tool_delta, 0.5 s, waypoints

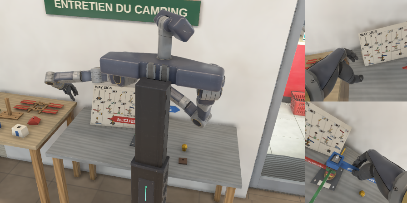R 46 901 1600, -13 99 3, 24 0 97, 3, tips 14 35 124, 23 53 125, 6 54 125, -10 43 56, -22 42 51. L -493 899 1685, 42 91 2, 4 0 -100, 56, tips 15 -12 125, 24 -82 125, 6 -83 125, -10 -40 66, -21 -40 59. Base. Camera 1938, 1 48 88, 100 -3 0

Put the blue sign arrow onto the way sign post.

R500500504500503500497t503516495i498491496m499493497r500500500l500500500 L499500500500500500501t500500500i500499500m500500500r500500500l500500500 B500500500
